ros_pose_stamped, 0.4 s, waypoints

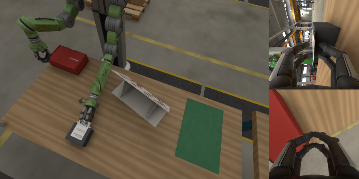R 529 -200 952, 22 0 -97, 89 -41 20, 0, tips 19 -6 145, 18 4 145, -18 5 145, -18 -5 145. L 811 265 874, 99 16 -7, -7 -1 -100, 24, tips 19 20 146, 18 -20 147, -18 -20 147, -18 20 146. Base. Camera 887 594 1716, -44 -12 -89, -35 94 4
right_pose: {position: {x: 0.5290, y: -0.1999, z: 0.9523}, orientation: {x: 0.835, y: 0.539, z: 0.094, w: 0.061}}
right_gripper: {position: 0.0000}
right_thumb: {thumb_x: 0.0189, thumb_y: -0.0061, thumb_z: 0.1452}
right_index: {index_x: 0.0184, index_y: 0.0037, index_z: 0.1454}
right_middle: {middle_x: -0.0184, middle_y: 0.0049, middle_z: 0.1454}
right_ring: {ring_x: -0.0184, ring_y: -0.0049, ring_z: 0.1452}
left_pose: {position: {x: 0.8110, y: 0.2654, z: 0.8741}, orientation: {x: -0.556, y: 0.475, z: -0.442, w: 0.520}}
left_gripper: {position: 0.0237}
left_thumb: {thumb_x: 0.0189, thumb_y: 0.0201, thumb_z: 0.1463}
left_index: {index_x: 0.0184, index_y: -0.0196, index_z: 0.1469}
left_middle: {middle_x: -0.0184, middle_y: -0.0201, middle_z: 0.1466}
left_ring: {ring_x: -0.0184, ring_y: 0.0200, ring_z: 0.1464}
base: {forward: 0.0000, left: 0.0000, turn_left: 0.000}

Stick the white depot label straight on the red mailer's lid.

right_pose: {position: {x: 0.5283, y: -0.1999, z: 0.9527}, orientation: {x: 0.835, y: 0.539, z: 0.094, w: 0.060}}
right_thumb: {thumb_x: 0.0189, thumb_y: -0.0068, thumb_z: 0.1443}
right_index: {index_x: 0.0184, index_y: 0.0024, index_z: 0.1446}
right_middle: {middle_x: -0.0184, middle_y: 0.0041, middle_z: 0.1445}
right_ring: {ring_x: -0.0184, ring_y: -0.0042, ring_z: 0.1443}
left_pose: {position: {x: 0.8112, y: 0.2658, z: 0.8736}, orientation: {x: -0.556, y: 0.475, z: -0.443, w: 0.519}}
left_gripper: {position: 0.0147}
left_thumb: {thumb_x: 0.0189, thumb_y: 0.0161, thumb_z: 0.1463}
left_index: {index_x: 0.0184, index_y: -0.0136, index_z: 0.1469}
left_middle: {middle_x: -0.0184, middle_y: -0.0151, middle_z: 0.1467}
left_ring: {ring_x: -0.0184, ring_y: 0.0160, ring_z: 0.1464}
